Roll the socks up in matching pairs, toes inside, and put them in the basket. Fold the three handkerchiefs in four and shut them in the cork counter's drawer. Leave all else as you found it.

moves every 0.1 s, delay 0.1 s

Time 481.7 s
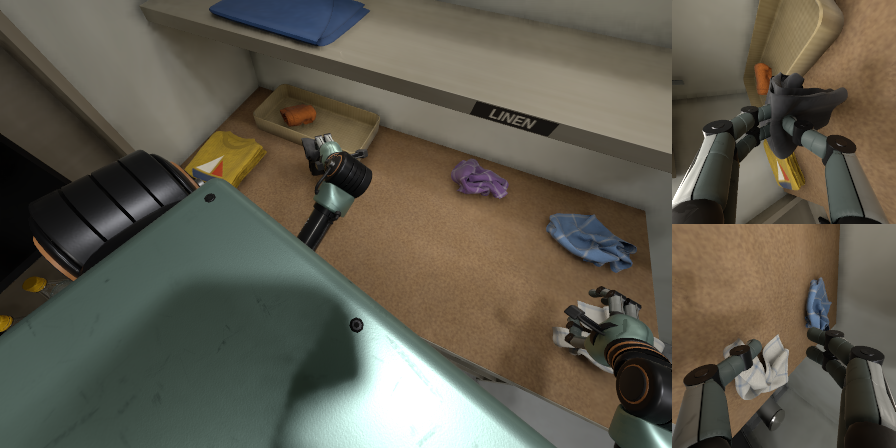C562 R624634274545571554546429554050t500466645i512533647m488533646e567624175 L490632378476556579517583446005t500506643i512483647m488484647e460631274 E540562

B505495516
B505495517
B505495518
B505495517
B505495516
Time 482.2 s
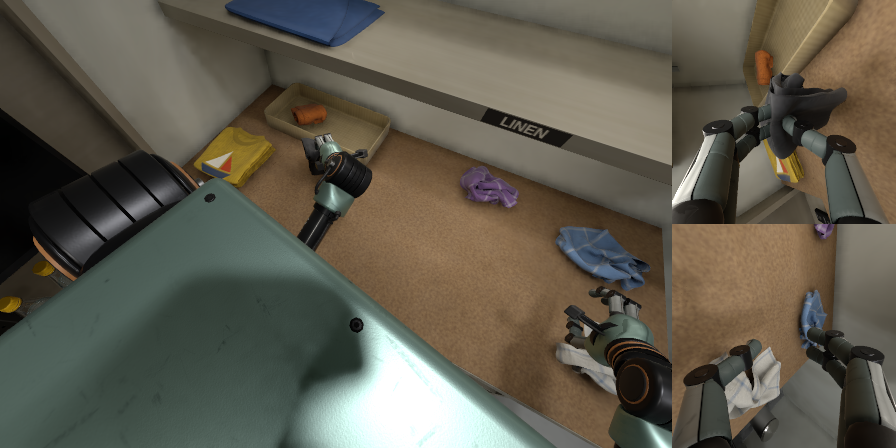C562 R624634274545571554546429554050t500466645i512533647m488533646e567624175 L490632377476556579517583446005t500506643i512483647m488484647e460631273 E540562

B504495515
B504495514
B503496512
B503497509
B502498507
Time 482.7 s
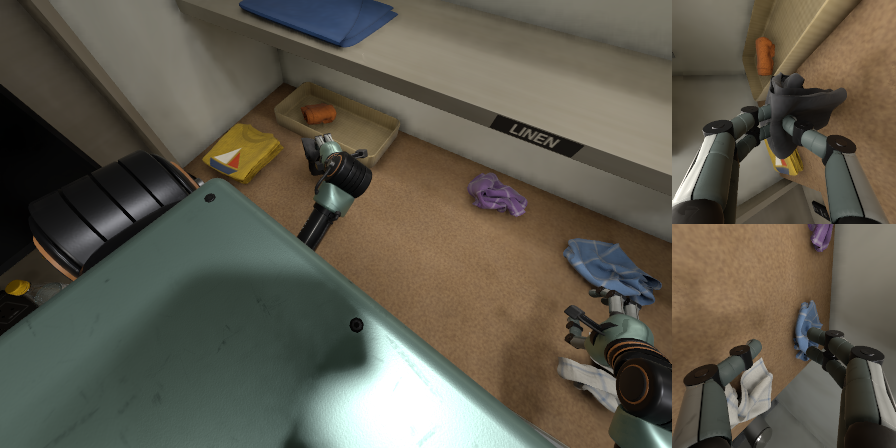C562 R624634274545571554546429554050t500466645i512533647m488533646e567624175 L490632377476556579516583446005t500506643i512483647m488484647e459631273 E540562

hold
B500500502
B501499502
B502498505
B502498508
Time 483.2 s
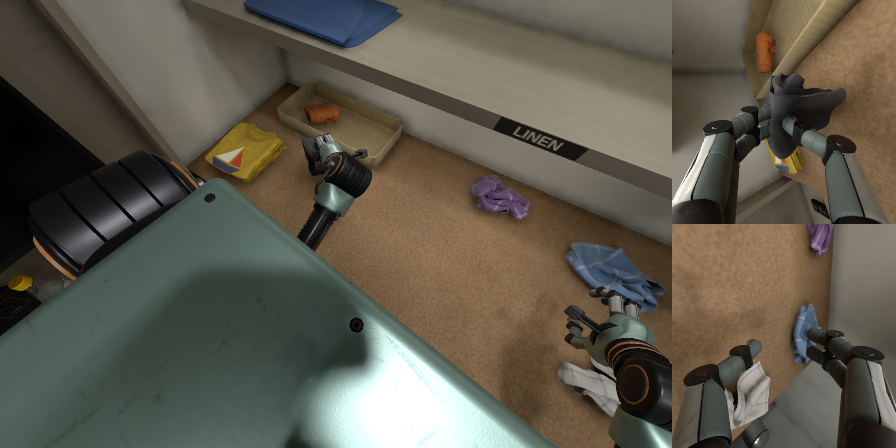C562 R624634274545571554545429554050t500466645i512533647m488533646e568624175 L490632377476556579517583446005t500506643i512483647m488484647e460631273 E540562

B503497511
B504496513
B505495515
B505495516
B505494517
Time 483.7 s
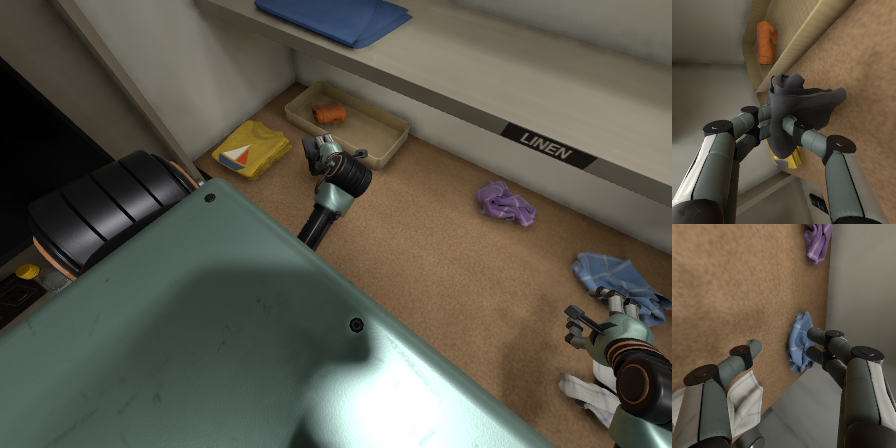C562 R624634274545571554546429554050t500466645i512533647m488533646e567624175 L490632378476556579517583446005t500506643i512483647m488484647e460631274 E540562

B505495517
B504495516
B504496514
B503496511
B503497509
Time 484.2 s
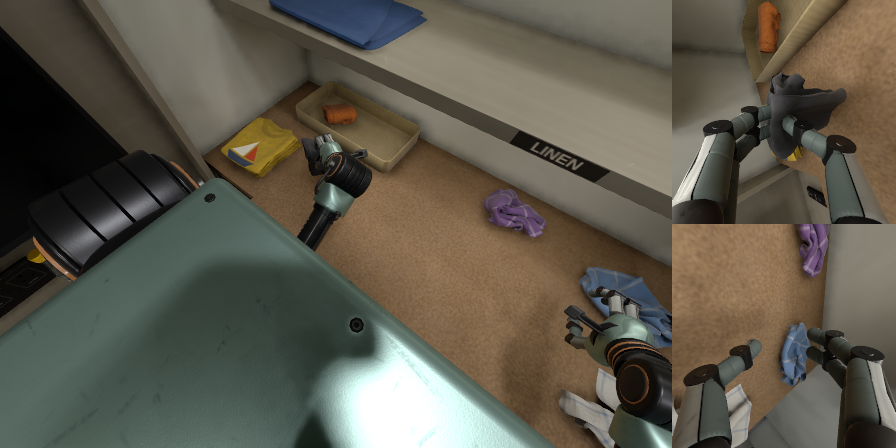C562 R624634274545571554546429554050t500466645i512533647m488533646e567624175 L490632377476556579517583446005t500506643i512483647m488484647e460631273 E540562

B502498506
hold
hold
hold
hold
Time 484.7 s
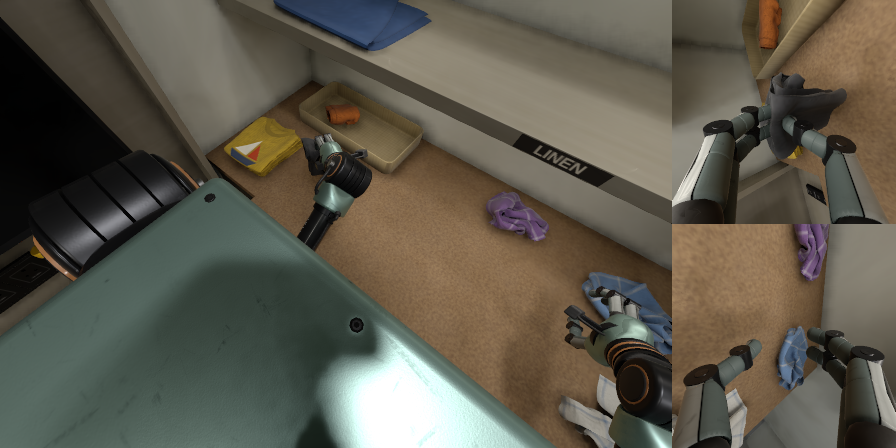C562 R624634274545571554546429554050t500466645i512533647m488533646e567624175 L490632377476556579516583446005t500506643i512484647m488484647e460631273 E540562

E492498
E469490
E436478
E404466
E384459
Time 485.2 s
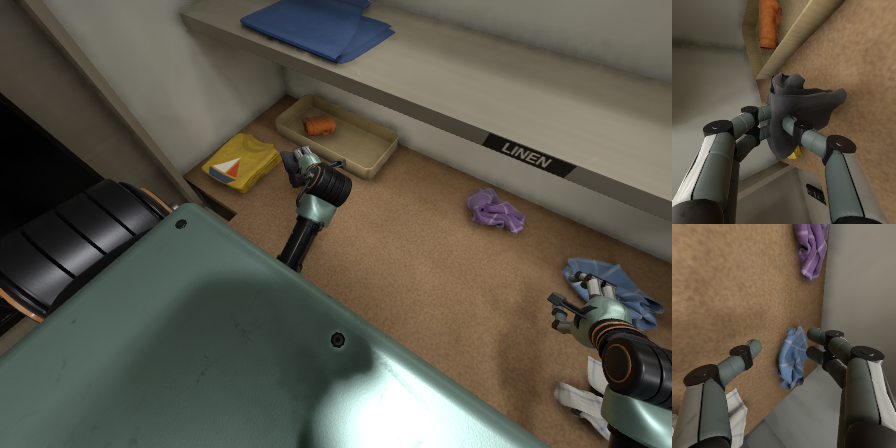C558 R614635297533571562534429562050t500466645i512533647m488533646e578625189 L462633372460556572527583451005t500506643i512484647m488484647e453632264 E528558

E382459
E400465
E433476
hold
hold
